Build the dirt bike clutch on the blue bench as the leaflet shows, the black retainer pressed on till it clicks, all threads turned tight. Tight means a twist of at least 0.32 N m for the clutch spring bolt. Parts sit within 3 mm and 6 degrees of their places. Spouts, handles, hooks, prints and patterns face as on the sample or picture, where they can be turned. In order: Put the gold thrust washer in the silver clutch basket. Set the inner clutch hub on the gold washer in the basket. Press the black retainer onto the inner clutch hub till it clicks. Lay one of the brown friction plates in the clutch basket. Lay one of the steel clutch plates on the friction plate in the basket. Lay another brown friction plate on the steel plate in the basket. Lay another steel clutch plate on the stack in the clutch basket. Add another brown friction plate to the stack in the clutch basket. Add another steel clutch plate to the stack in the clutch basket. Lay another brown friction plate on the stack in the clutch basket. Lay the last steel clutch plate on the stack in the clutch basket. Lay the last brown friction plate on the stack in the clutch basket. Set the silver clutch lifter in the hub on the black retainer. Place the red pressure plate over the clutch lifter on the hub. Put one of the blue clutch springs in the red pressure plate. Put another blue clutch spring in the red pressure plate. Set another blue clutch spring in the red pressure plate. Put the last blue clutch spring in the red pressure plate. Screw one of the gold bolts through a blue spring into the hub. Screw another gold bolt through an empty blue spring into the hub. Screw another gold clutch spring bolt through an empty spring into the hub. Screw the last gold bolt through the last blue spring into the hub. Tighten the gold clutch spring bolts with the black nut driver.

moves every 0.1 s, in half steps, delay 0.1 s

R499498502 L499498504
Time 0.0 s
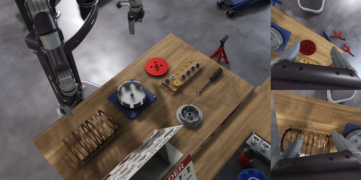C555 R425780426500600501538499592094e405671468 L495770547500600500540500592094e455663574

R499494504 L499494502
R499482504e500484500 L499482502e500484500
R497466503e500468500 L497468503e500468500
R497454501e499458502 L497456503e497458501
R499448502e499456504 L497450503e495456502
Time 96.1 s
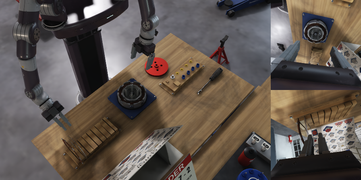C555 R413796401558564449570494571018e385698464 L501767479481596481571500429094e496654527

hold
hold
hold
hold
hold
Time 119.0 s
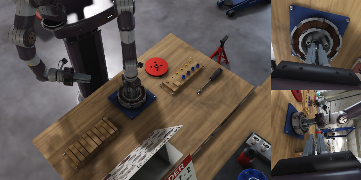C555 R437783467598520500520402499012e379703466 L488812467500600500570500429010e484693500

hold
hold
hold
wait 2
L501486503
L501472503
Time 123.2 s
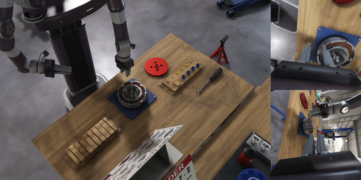C555 R410783481598521501521402499012e352703479 L484807496499600500575501434030e476686523

L588526558499494497500
L588526558499494497503
L589528560501492498500
L590528558500494500500
L587526555500494500500
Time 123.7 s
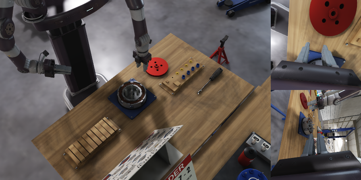C555 R410783481598521501521402500012e352703479 L508814511499600500579500438038e494693533

L582524551501494498504
L564518541501496498500
L543512529501496498500
L522504516
hold
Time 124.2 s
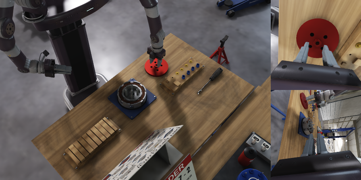C555 R411783481598521501521402500012e352703479 L525820522499600500581500442042e503699541

hold
hold
hold
hold
L499508502500500500496
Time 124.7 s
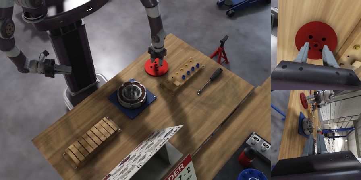C555 R410783481598521501521402500012e352703479 L525820522500600500581500442042e503699541

L502518501
L502522501
L501518503500502500494
L499512502
L499506502498500499468
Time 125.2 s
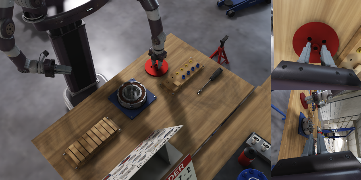C555 R410783481598521501521402500012e352703479 L526825522499600500581501441032e504704541

hold
hold
L499500502501500498500
L499498502
L499490502
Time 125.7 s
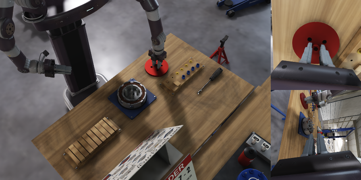C555 R410783481598521501521402500012e352703479 L526825522500600500581500441025e504704540

L496478499
L488456485500502500500
L477434469
L463424447500506500500
L450424430500508500500
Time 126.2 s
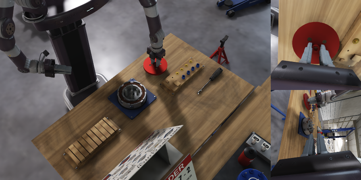C555 R411783481598521501521402500012e352703479 L521812515501600500580499440025e499692537

L443428419499508502500
L441432414499508502500
L439446413499508502500
L435460406500508500500
L433478405500508500500
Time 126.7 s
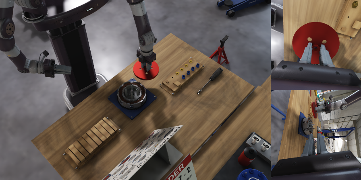C555 R410783481598521501521402500012e352703479 L505797492501600501575500434025e484683526

L434488403497508501500
L436494408497508501500
L444498422497506501500
L459512441497504501500
L473524463
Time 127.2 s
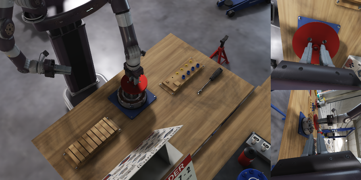C555 R410783481598521501521402499012e352703479 L490797469500600500571500429025e473691516

L487520483498502499500
hold
hold
hold
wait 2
L501500503499500502500
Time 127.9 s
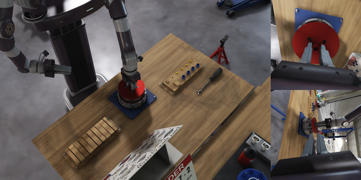C555 R410783481598520501520402499012e352703479 L488800467500600500570500429025e472695515

L501504503
L501506503
L501506503
L501508503
L501508504
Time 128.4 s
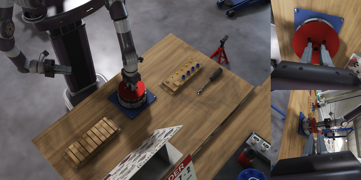C555 R410783481598521501521402499012e352703479 L488802467500600500570500429025e472697514

L501508504
L501508503
L499508502
L499508504
L501510503500502500500
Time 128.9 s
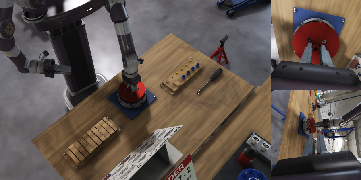C555 R410783481598521501521402499012e352703479 L488805467499600500570500429025e472700514

L501508503
L501508503
L499508502
L499508502
L501508503
